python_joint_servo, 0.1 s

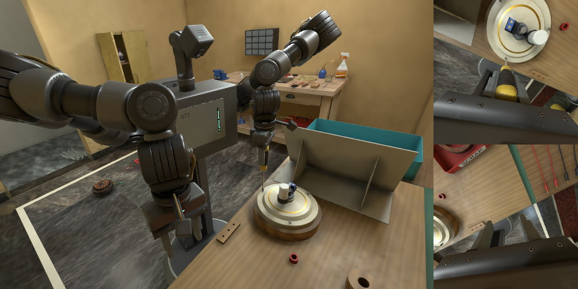R joints 135 33 -126 111 -69 31 -18, 490 -271 247, 1 0 -100, 0 -100 0, 56. L joints 132 16 -106 135 -58 26 58, 348 111 224, 0 0 -100, 45 -89 -1, 29. Torso joints 690. Base. Camera 783 -356 634, -74 47 -48, 57 82 -7
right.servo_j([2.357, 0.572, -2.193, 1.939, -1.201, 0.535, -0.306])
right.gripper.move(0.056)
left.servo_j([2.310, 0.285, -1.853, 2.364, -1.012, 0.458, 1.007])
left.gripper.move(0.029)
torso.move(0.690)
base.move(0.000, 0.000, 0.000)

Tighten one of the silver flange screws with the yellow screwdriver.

right.servo_j([2.355, 0.570, -2.193, 1.935, -1.201, 0.536, -0.308])
left.servo_j([2.294, 0.292, -1.842, 2.373, -1.030, 0.443, 0.459])
left.gripper.move(0.000)
